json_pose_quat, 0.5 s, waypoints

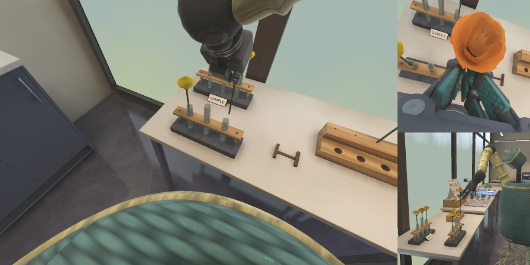R 509 106 355, 65 -6 -76, -8 -100 1, 5. Camera 119 30 602, 57 25 -79, 41 -91 0
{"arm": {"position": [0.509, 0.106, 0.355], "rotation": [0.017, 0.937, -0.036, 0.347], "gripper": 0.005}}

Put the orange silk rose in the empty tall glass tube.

{"arm": {"position": [0.463, 0.192, 0.364], "rotation": [0.014, 0.937, -0.035, 0.346], "gripper": 0.006}}
